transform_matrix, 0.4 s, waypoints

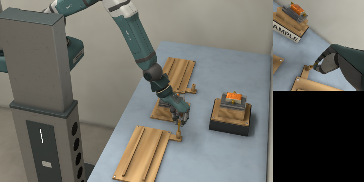R -81 -588 87, 0 -2 -100, -26 -97 2, 0, tips 15 37 124, 16 58 125, 7 44 65. Base. Camera -1288 -791 1082, 78 25 -57, 30 -95 0
matrix: 0.967 -0.257 -0.005 -0.081 -0.257 -0.966 -0.016 -0.588 0.000 0.017 -1.000 0.087; gripper: 0.000; thumb: 0.015 0.037 0.124; index: 0.016 0.058 0.125; middle: 0.007 0.044 0.065
base: 0.000 0.000 0.000

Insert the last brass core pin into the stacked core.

matrix: 0.967 -0.254 -0.005 -0.037 -0.254 -0.967 -0.019 -0.569 0.000 0.019 -1.000 0.139; thumb: 0.016 0.050 0.119; index: 0.018 0.045 0.120; middle: 0.007 0.044 0.063
base: 0.001 0.000 0.000
